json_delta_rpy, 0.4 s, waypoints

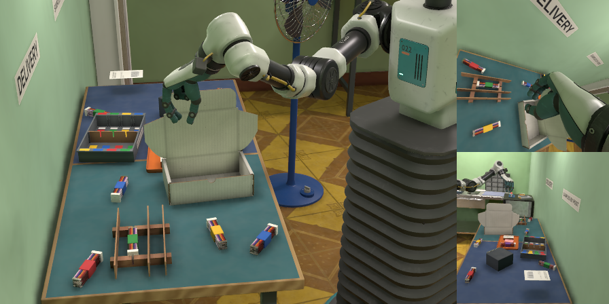R 660 -154 301, -6 -6 -100, 50 -87 2, 17, tips 15 31 125, 23 63 125, 6 62 126, -10 40 66, -21 39 59. Base. Camera 1375 939 881, -54 -71 -46, -79 61 -1

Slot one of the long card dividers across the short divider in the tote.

{"arm": {"position": {"x": 43.8, "y": 9.4, "z": -126.8}, "rotation": {"roll": -0.6, "pitch": -3.5, "yaw": 15.9}, "grip": 0.17, "thumb": {"thumb_x": 0.1, "thumb_y": 0.0, "thumb_z": 0.0}, "middle": {"middle_x": -0.3, "middle_y": 0.0, "middle_z": -0.4}, "ring": {"ring_x": 0.0, "ring_y": 0.0, "ring_z": 0.1}, "little": {"little_x": 0.5, "little_y": -0.5, "little_z": -0.2}}, "base": {"forward": 0.0, "left": -0.2, "turn_left": 0.0}}
